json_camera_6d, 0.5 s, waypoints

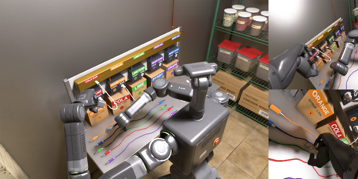R -76 250 1339, 28 65 71, -51 -53 68, 18, tips 16 24 107, 17 70 108, 7 43 74, -10 40 66, -22 39 60. L -177 64 944, 25 38 89, 17 89 -43, 18, tips 17 -24 106, 17 -70 108, 6 -44 74, -10 -40 66, -22 -40 59. Base. Camera 1103, -6 -76 -64
{"right": {"position": [-0.076, 0.250, 1.339], "rotation": [-0.817, 0.546, -0.184, -0.506, -0.527, 0.683], "gripper": 0.018, "thumb": [0.016, 0.024, 0.107], "index": [0.017, 0.070, 0.108], "middle": [0.007, 0.043, 0.074], "ring": [-0.010, 0.040, 0.066], "little": [-0.022, 0.039, 0.060]}, "left": {"position": [-0.177, 0.064, 0.944], "rotation": [0.954, -0.256, -0.153, 0.169, 0.887, -0.430], "gripper": 0.018, "thumb": [0.017, -0.024, 0.106], "index": [0.017, -0.070, 0.108], "middle": [0.006, -0.044, 0.074], "ring": [-0.010, -0.040, 0.066], "little": [-0.022, -0.040, 0.059]}, "base": [0.000, 0.000, 0.000]}

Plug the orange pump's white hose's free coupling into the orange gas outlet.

{"right": {"position": [-0.084, 0.246, 1.349], "rotation": [-0.820, 0.542, -0.182, -0.504, -0.535, 0.678], "gripper": 0.018, "thumb": [0.016, 0.024, 0.107], "index": [0.017, 0.070, 0.108], "middle": [0.007, 0.043, 0.074], "ring": [-0.010, 0.040, 0.066], "little": [-0.021, 0.039, 0.060]}, "left": {"position": [-0.177, 0.064, 0.944], "rotation": [0.954, -0.256, -0.153, 0.169, 0.887, -0.430], "gripper": 0.018, "thumb": [0.016, -0.024, 0.106], "index": [0.017, -0.070, 0.108], "middle": [0.006, -0.044, 0.074], "ring": [-0.010, -0.040, 0.066], "little": [-0.022, -0.040, 0.059]}, "base": [0.000, 0.000, 0.000]}
